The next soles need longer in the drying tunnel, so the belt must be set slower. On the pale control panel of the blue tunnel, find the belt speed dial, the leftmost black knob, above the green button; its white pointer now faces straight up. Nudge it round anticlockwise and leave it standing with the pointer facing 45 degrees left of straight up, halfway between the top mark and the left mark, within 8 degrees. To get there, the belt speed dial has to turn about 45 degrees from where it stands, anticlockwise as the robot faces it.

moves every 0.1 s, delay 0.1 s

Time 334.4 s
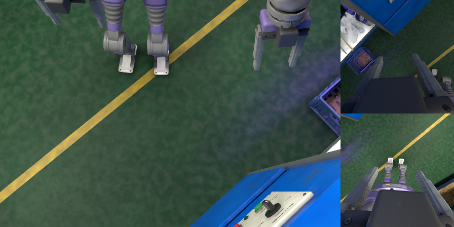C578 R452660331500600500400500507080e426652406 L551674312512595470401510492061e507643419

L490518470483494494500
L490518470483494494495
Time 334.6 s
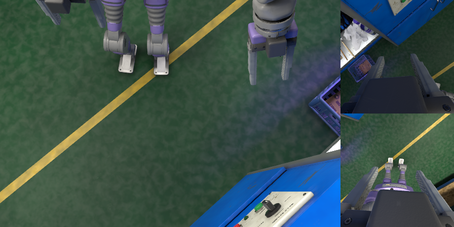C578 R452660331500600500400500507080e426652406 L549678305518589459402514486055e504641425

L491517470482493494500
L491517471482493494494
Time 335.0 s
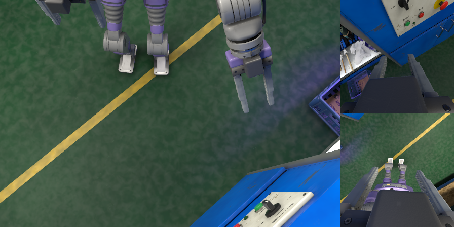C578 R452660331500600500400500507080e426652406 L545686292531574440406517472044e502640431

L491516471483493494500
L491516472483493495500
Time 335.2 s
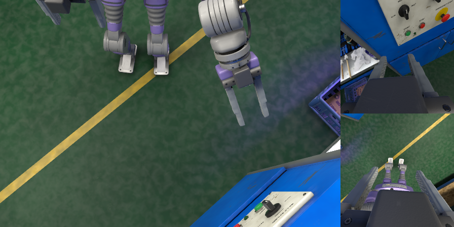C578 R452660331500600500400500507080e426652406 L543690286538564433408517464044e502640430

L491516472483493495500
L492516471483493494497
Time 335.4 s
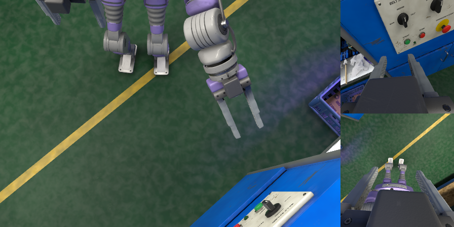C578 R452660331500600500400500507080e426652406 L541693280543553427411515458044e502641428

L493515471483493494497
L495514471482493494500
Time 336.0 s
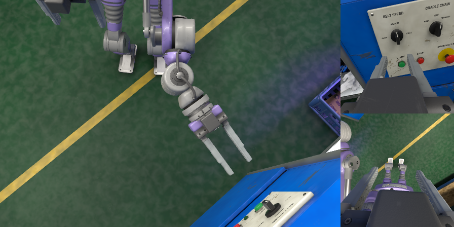C578 R452660331500600500400500507080e426652406 L538703261560516422420506440041e501648405

L507504480489495496500
L508501487491497497500
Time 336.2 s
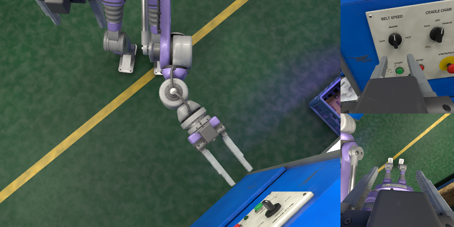C578 R452660331500600500400500507080e426652406 L539704255564506423423503436041e501653397

L506499493
L503499498498499499500
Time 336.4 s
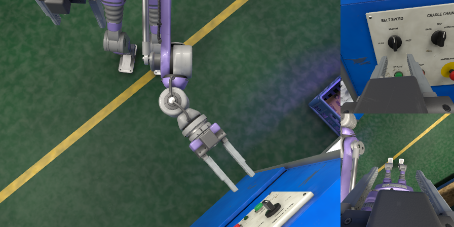C578 R452660331500600500400500507080e426652406 L541704253565501424424500435041e501657392

hold
L499500500500500500500
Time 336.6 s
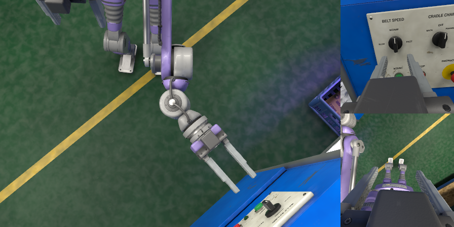C578 R452660331500600500400500507080e426652406 L541704252566500424424500434041e501657391

L500500500500500501493
L505498496
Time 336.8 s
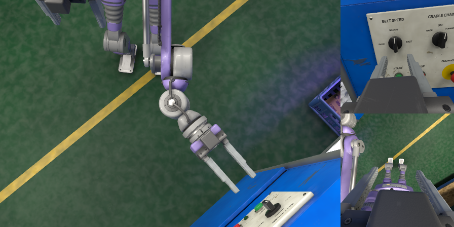C578 R452660331500600500400500507080e426652406 L541704252565500424424500435041e501657391

L512496489500500500487
L517494484
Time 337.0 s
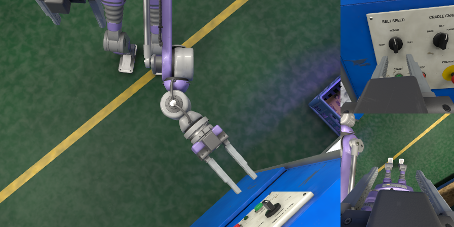C578 R452660331500600500400500507080e426652406 L542703251566500424424499434031e501658390

L520494481
L519495482
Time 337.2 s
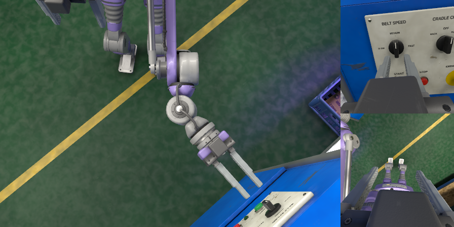C578 R452660331500600500400500507080e426652406 L546702247566500424424500434028e502659389

L515497485500499500500
L511498489
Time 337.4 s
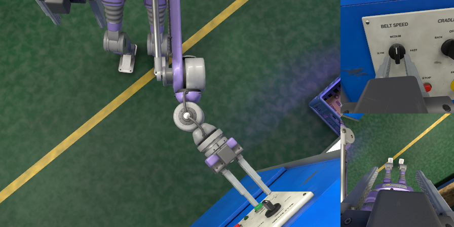C578 R452660331500600500400500507080e426652406 L550701243566500425425500434028e504661386

L508499491
L504500495
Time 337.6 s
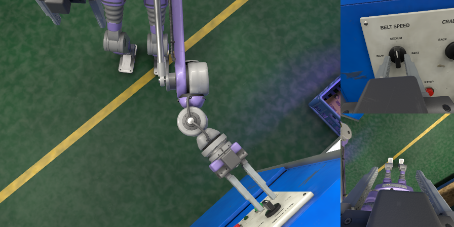C578 R452660331500600500400500507080e426652406 L552701241566500425425500434028e504663384

hold
L500500500
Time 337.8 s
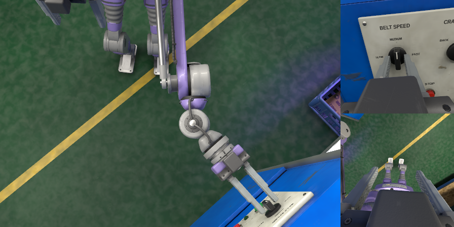C578 R452660331500600500400500507080e426652406 L553701240566500425425500434028e505664383

L500500500500500500472
hold
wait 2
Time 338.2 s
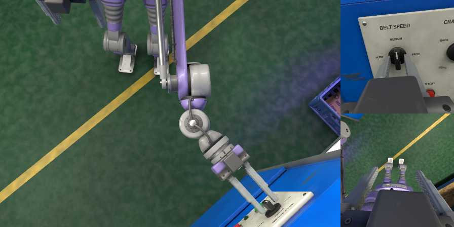C578 R452660331500600500400500507080e426652406 L553701240566500425425500434027e505664383

hold
L500500501500500500500
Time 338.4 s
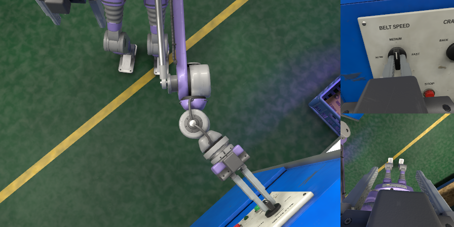C578 R452660331500600500400500507080e426652406 L553701240566500425425500434011e505664383

L500500501499500501500
L500500501496500505500
L500500501492500509500
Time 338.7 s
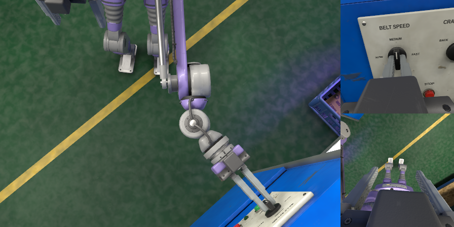C578 R452660331500600500400500507080e426652406 L553701240566500425425499434011e505664383

L500500501487500514500
L500500501484500518500
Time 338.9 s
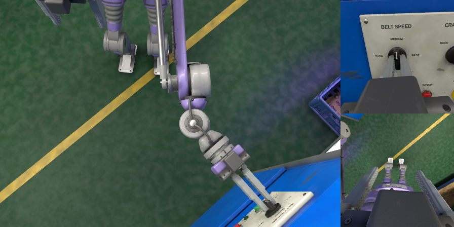C578 R452660331500600500400500507080e426652406 L553701240566500425425491434011e505664383

L500500501482500520500
L500500501481500521500
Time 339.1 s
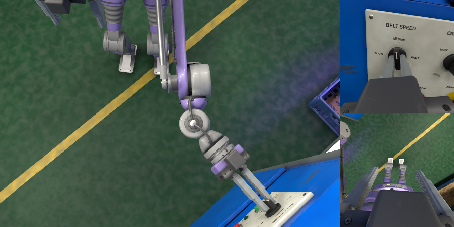C578 R452660331500600500400500507080e426652406 L553701240566500425427474436011e505664383

L500500501482500520500
L501500501483500518500
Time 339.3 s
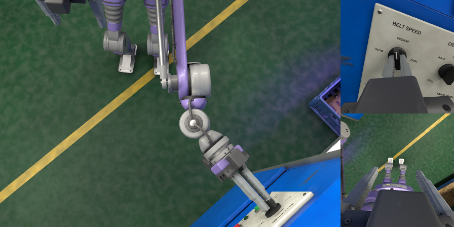C578 R452660331500600500400500507080e426652406 L553701240566500425433455441011e505664383

L501500501487500515500
L501500501490499511500
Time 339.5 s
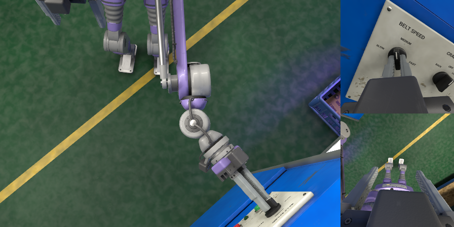C578 R452660331500600500400500507080e426652406 L553701240566500425440439448011e505664383

hold
hold
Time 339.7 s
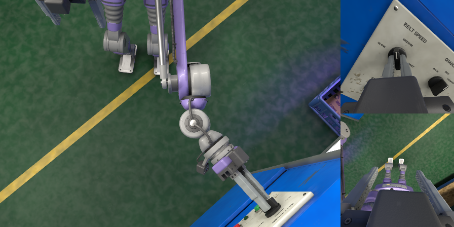C578 R452660331500600500400500507080e426652406 L553701240566500425446431453011e505664383

L501500501500499500519
hold
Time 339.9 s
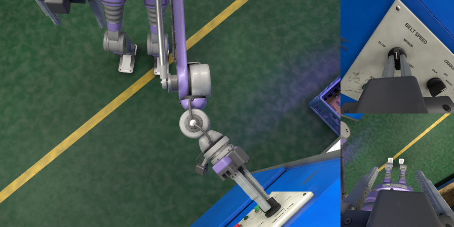C578 R452660331500600500400500507080e426652406 L553701240566500425446430453011e505664383

hold
hold
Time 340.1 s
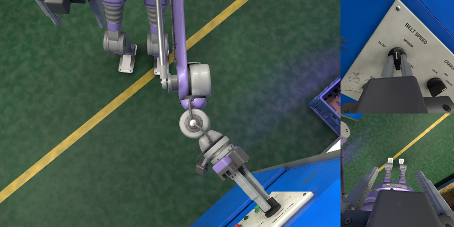C578 R452660331500600500400500507080e426652406 L553701240566500425447430453021e505664383

L499500500500500500517
L496500504
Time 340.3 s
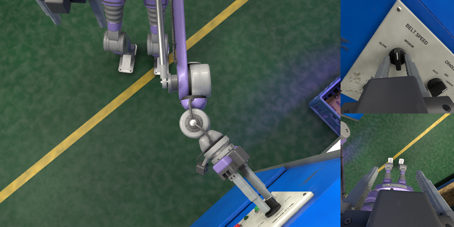C578 R452660331500600500400500507080e426652406 L553701240566500425447430453037e505664383

L491500510500500500516
L483500519
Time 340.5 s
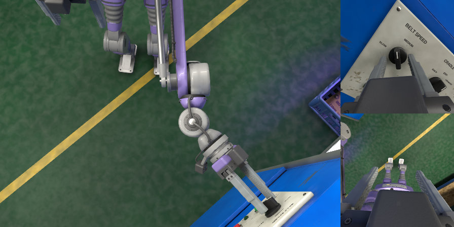C578 R452660331500600500400500507080e426652406 L552701241566500425447430453052e505663384

L475500527500500500516
L473499530
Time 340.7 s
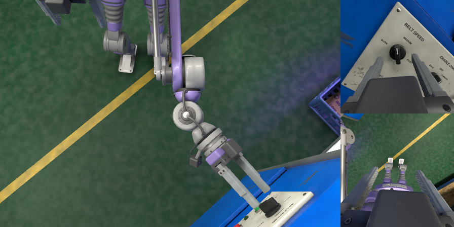C578 R452660331500600500400500507080e426652406 L548701246566500425447430453067e503661387

L473499530500500500506
L478500526
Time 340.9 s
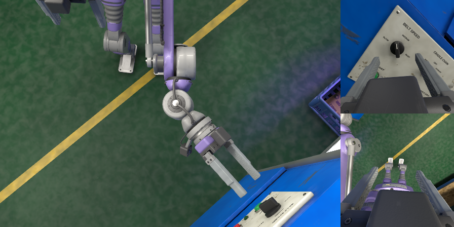C578 R452660331500600500400500507080e426652406 L542700253566500425447430453080e501657391

L483500519
L490500510
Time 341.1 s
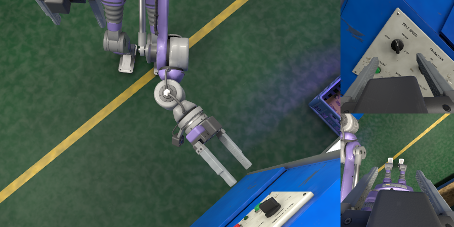C578 R452660331500600500400500507080e426652406 L537700258566500425447430453080e500654395

hold
L500500500
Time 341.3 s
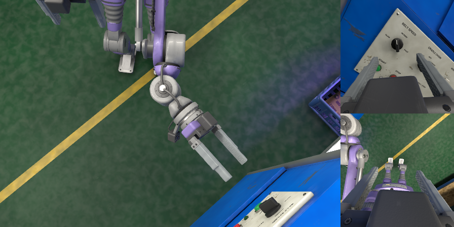C578 R452660331500600500400500507080e426652406 L536700260566500425447430453080e499653397

hold
hold
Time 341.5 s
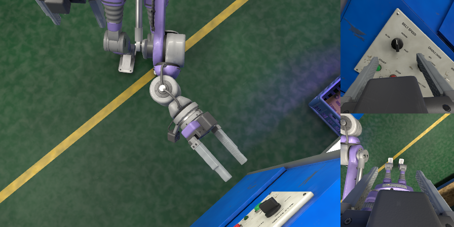C578 R452660331500600500400500507080e426652406 L536701260566500425447430453080e499653397

hold
hold
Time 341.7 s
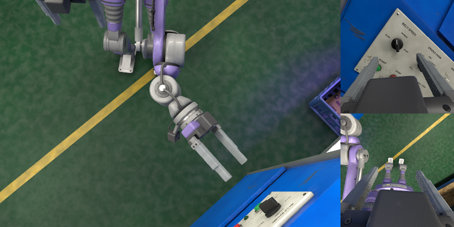C578 R452660331500600500400500507080e426652406 L536700260566500425447430453080e499653397

hold
hold
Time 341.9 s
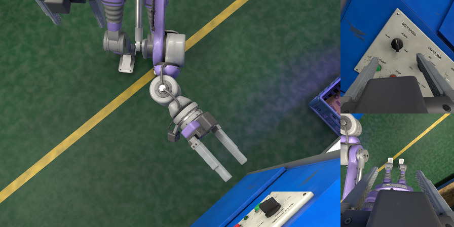C578 R452660331500600500400500507080e426652406 L536700260566500425447430453080e499653397

hold
hold
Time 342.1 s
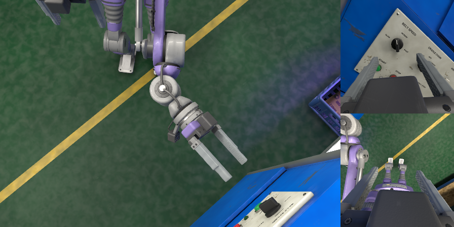C578 R452660331500600500400500507080e426652406 L536700260566500425447430453080e499653397

done
